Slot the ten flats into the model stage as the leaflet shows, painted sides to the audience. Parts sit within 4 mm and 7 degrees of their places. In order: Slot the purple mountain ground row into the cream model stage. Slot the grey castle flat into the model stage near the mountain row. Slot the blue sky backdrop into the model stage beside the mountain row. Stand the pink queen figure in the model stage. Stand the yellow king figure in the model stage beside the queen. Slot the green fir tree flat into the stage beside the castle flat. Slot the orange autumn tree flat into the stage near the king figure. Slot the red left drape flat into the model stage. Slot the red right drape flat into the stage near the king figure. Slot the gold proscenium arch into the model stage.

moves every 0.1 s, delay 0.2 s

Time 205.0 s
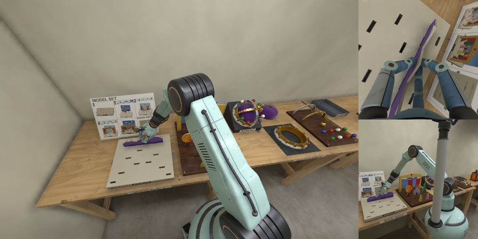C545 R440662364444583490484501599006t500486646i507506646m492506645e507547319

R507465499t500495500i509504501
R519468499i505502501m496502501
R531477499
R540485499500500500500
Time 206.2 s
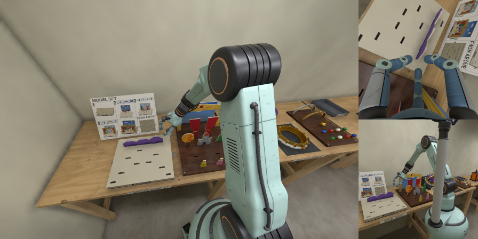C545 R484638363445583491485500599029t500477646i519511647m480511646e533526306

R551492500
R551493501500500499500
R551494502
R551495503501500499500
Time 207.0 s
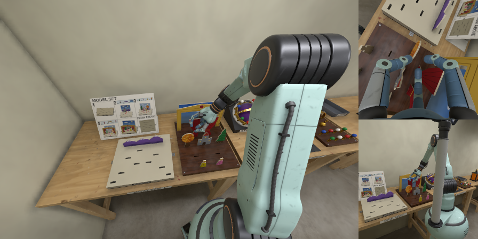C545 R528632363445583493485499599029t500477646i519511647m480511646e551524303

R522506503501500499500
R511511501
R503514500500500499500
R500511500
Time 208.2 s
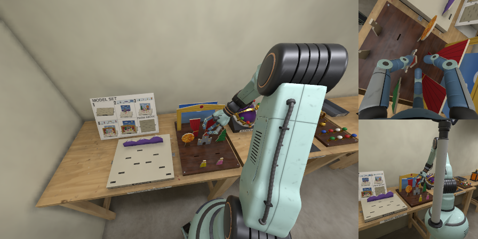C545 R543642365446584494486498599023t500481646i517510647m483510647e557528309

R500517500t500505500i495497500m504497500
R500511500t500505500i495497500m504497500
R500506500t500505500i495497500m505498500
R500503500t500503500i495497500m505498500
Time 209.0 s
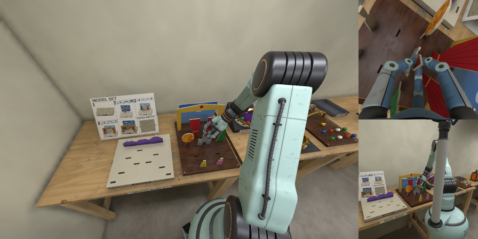C545 R543650365446584494486498599006t500486647i507505648m490506647e558532314

Rt500525485i474483476m527484478
Rm525485479
Rm525485479
Ri476483478
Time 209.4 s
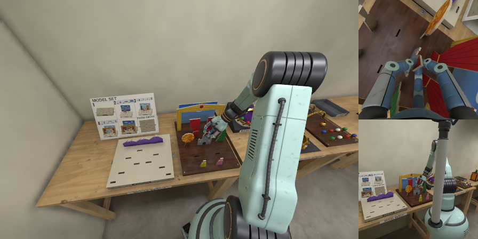C545 R543651365446584494486498599000t500490646i504505646m494505645e558532314

R500498500
R500490500
R500480500
R500467499
R500456499
R497451498
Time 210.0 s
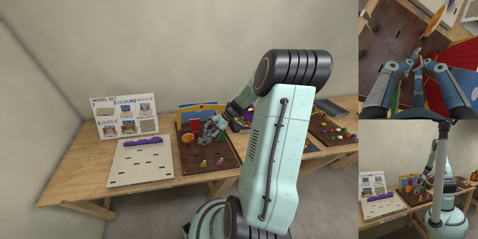C545 R543644365446584494486498599000t500490646i504505646m494505645e557528309

R493450497
R484453493
R475459489
R465471484
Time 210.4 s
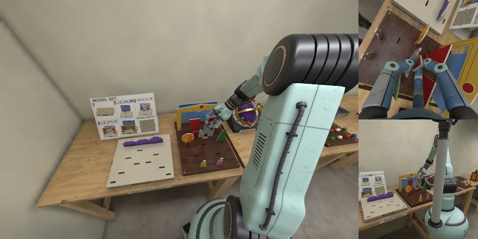C545 R540623364446584494486498599000t500490646i504505646m494505645e552520296

R458482481
R455494479
R454503479
R453508481
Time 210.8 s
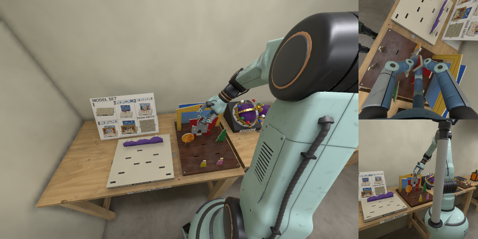C545 R524611357446584494486498599000t500490646i504505646m494505645e545515285

R453511482
R452512485
R451512488i477483479
R451512492
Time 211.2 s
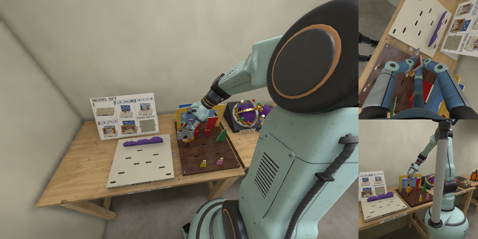C545 R503615348447584494486498599000t500490646i504505646m494505645e540513280

R451512495
R450512499500499501500
R450513502
R451513506
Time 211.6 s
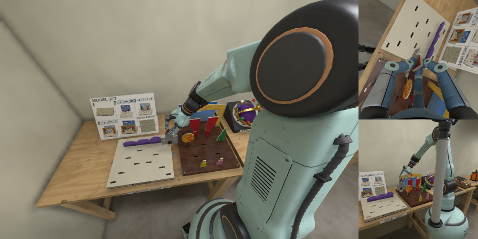C545 R481620345447584494485498599000t500490646i504505646m494505645e534515284

R451513509
R451513511
R451514511
R452513511
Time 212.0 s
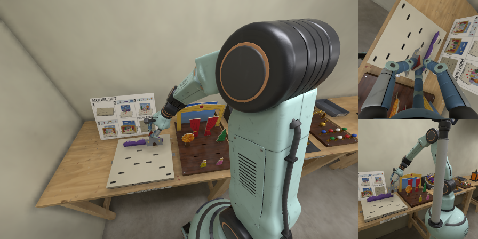C545 R459626347447584493485498599000t500490646i504505646m494505645e524520293

R456513511
R468514508
R480516506
R491517504
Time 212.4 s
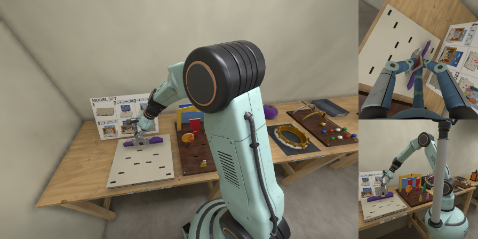C545 R440632351447584493485498599000t500490646i504505646m494505645e514528300

R497516502
R500511500
R500506500
R500503500
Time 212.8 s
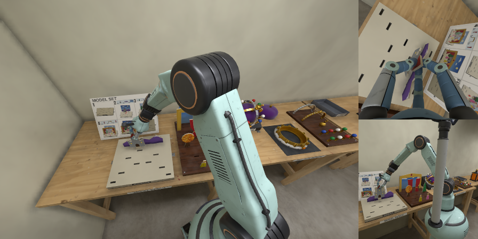C545 R436639352446584493485498599000t500490646i504505646m494505645e511531303

R501502500
Rt500523485i478482479
hold
hold
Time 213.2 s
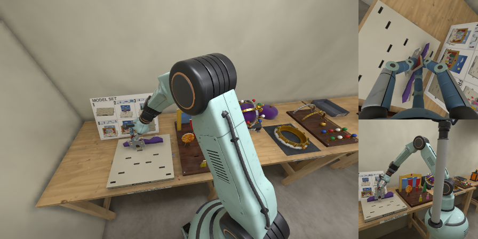C545 R436640352446584494485498599000t500490646i504505646m494505645e510531303

R500502499
R500505498
R500509499
R500511500
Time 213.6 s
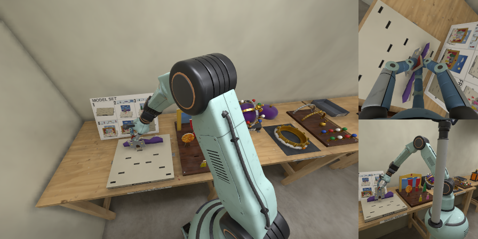C545 R436641352446584494485498599000t500490646i504505646m494505645e510532304

R500512500
R500511500
R500511501499499500500
R500511502498498499500
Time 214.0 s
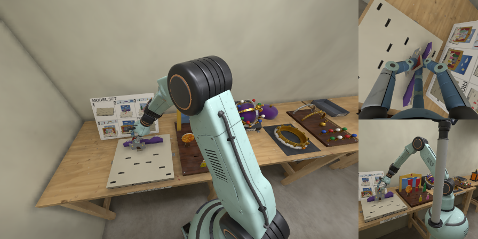C545 R436646352446584493485498599000t500490646i504505646m494505645e509534305

R500508502
R500505501
R500502500
hold
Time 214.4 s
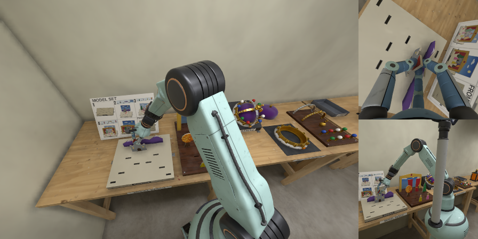C545 R436649352447584491483500599000t500490646i504505646m494505645e507536308

hold
R500501500t500518490i483486486m519488486
R500500500t500506497i494495496m507496496
Rt500499500i501500500m499500500
R500498500t500497500i502501500m497501500
R500490500t500496500i504502500m496502500
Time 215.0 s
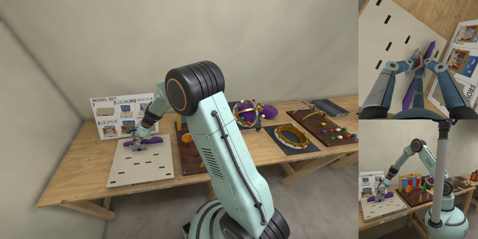C545 R436649352447584491483500599003t500488647i506506646m493506646e507536308

R500480500t500488499i512506500m490505500
R502469501i513506500m490505501
R506461503t500494500i510504500
R516464510t500500501
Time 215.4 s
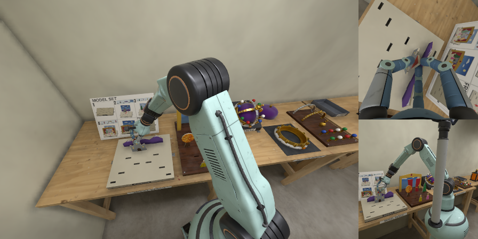C545 R436641353447584491483500599023t500477646i515510646m485510646e510533305

R526473518500500501500
R535482525m499500500
R542485528
R544487529500500501500
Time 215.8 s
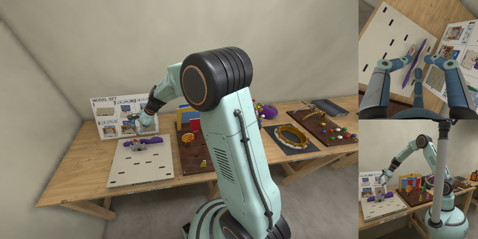C545 R447628360446584491484499599029t500477647i520512646m481511646e518528303

R543487529
R542488529
R543487530500500501500
R544487529
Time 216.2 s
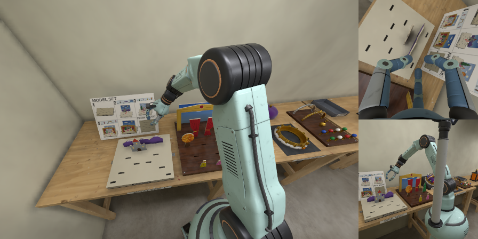C545 R466622373445583491484499599029t500477647i520512646m481511646e526528307

R543487529
R543489529500501501500
R544491530
R544493530500500501500
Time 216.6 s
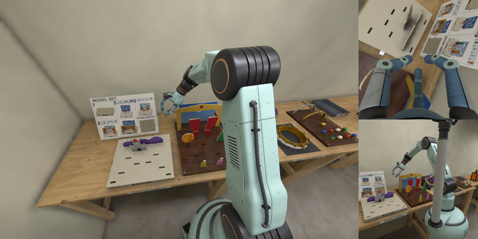C545 R485617385443582491484499599029t500477647i520512646m481511646e534530312

R544495530500500501500
R544498530
R544500530500501501500
R544502530
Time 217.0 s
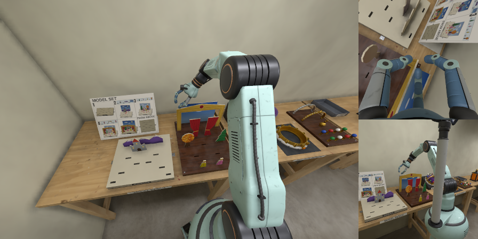C545 R505614399442581491484499599029t500477647i520512646m481511646e542538321

R544503530501500501500
R543504530501500502500
R541505529500501502500
R533507523
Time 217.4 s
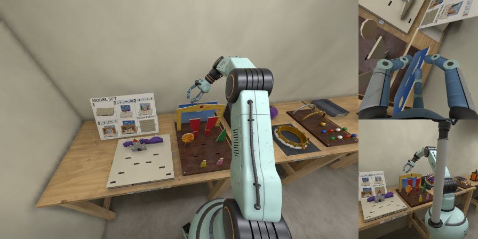C545 R525615412440580492485499599029t500477647i520512646m481511646e552551332

R522509515
R511513508
R503516503
R500511500
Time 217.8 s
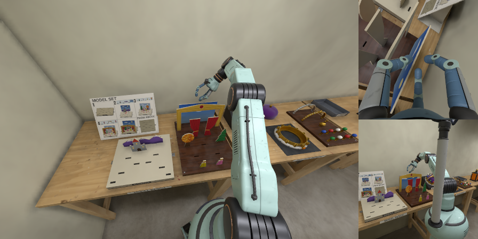C545 R535620419439579492485499599029t500477647i520512646m481511646e558565339

R500506500
hold
hold
hold
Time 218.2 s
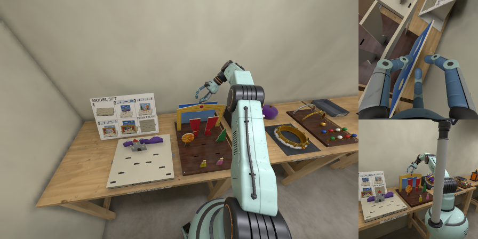C545 R535623420439579492486499599029t500477647i520512646m481511646e558566339

R499508500501500501500t500506499i497498500m504498500
R499517501
R500519501t500505500i496498500m504498500
R500518501t500504500i496498500m504498500
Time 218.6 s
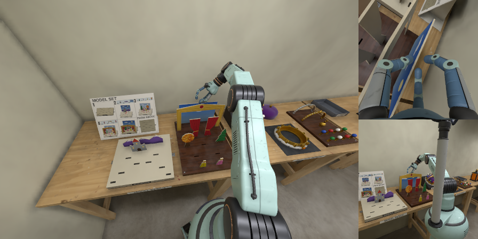C545 R535626420439579493486498599023t500482646i518511646m483510646e559566339

R500514500t500504500i496498500m504498500
R500510500t500504500i496497500m504497500
R500505500t500504500i496497500m504497500
R500503500t500504500i496497500m504497500
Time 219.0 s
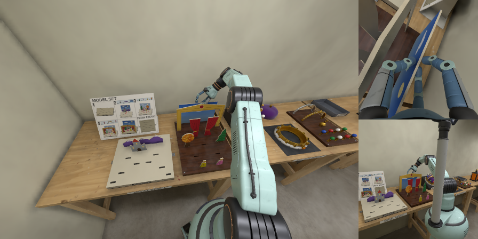C545 R535633420439579493485498599013t500487646i514508646m488508646e559568340

Rt500499500i496497500m500499500
Ri495497500m499500500
Ri495497500
Ri495497499
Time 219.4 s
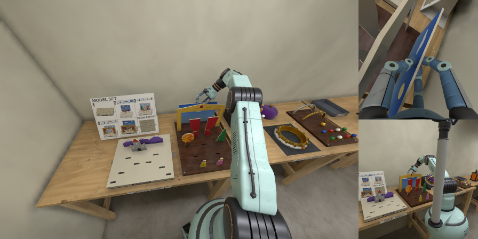C545 R535633420439579493485498599009t500487647i510506647m489506647e559568340

Rt500504498i494496496m505497497
Rt500513494i485490489m516491490
Rt500521488i476485480m524486482
Rt500522486i475484478m525486480
R501498500m524486481
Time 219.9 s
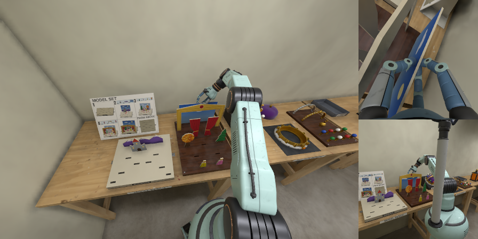C545 R535634420439579493486498599002t500488646i505504646m493504644e559568340

R501489500t500521487
R500479500
R497470498
R493465497500499500500
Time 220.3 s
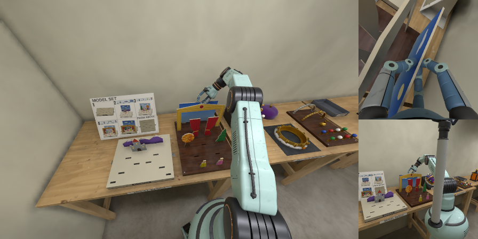C545 R535629420439579493486498599000t500489645i504504645m494504644e559567340

R481472492500497500500
R469482488500495500500
R459489484499494500500
R454492482499493500500
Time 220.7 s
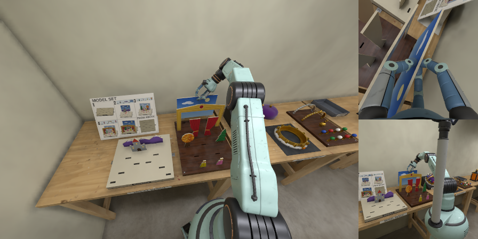C545 R527617417439579490481498598000t500489645i504504645m494504644e554559337

R451493481500493500500
R452494480500493500500
R452495480500494500500
R452496481500495501500
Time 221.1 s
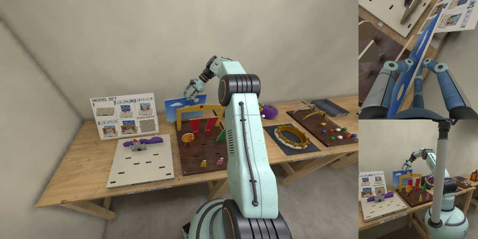C545 R506614408441579484471498596000t500489645i504504645m494504644e543551332

R451497480500495501500
R452498481500496500500
R452498480499496500500
R452499480500496500500
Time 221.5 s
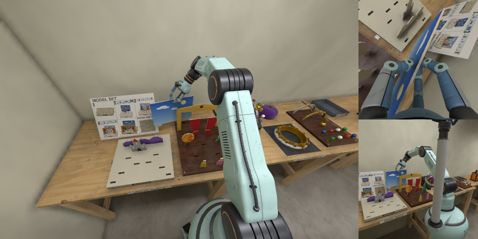C545 R485613399442579480464498593000t500489645i504504645m494504644e533546328

R452500479500498500500
R452500478500501500500
R454501476500506500500
R455503474500510501500
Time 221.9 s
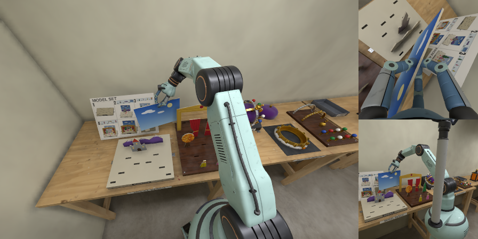C545 R463613390443579478462498592000t500489645i504504645m494504644e524543323

R458504474500512501500
R462505475500514500500
R473508481500511500500
R483511488500507500500
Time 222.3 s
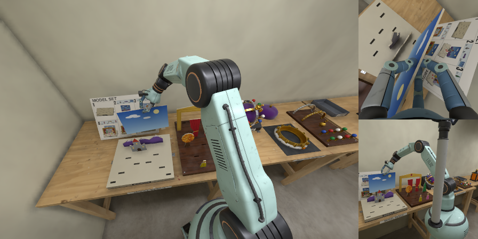C545 R444616379440579488479498598000t500489645i504504645m494504644e517536313

R492514495
R498515499500501500500
R500511500
R501506500
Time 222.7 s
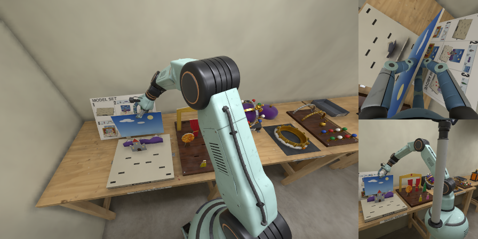C545 R439621376439579493485498599000t500489645i504504645m494504644e515535311

R501503500
hold
hold
hold
